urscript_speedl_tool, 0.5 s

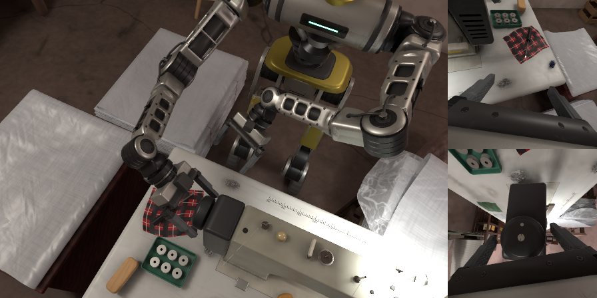R -10 743 224, 68 55 -48, 40 26 88, 110. L 64 824 421, -52 73 -44, -65 0 76, 110. Camera 926, 5 88 47, 100 -5 0

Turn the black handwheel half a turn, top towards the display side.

speedl(in_tool([-0.005, 0.001, 0.002, 0.08, 0.00, -0.13]), a=5) # right
rq_move(160) # right
speedl(in_tool([0.000, 0.000, 0.000, 0.00, 0.00, 0.00]), a=5) # left
rq_move(0) # left
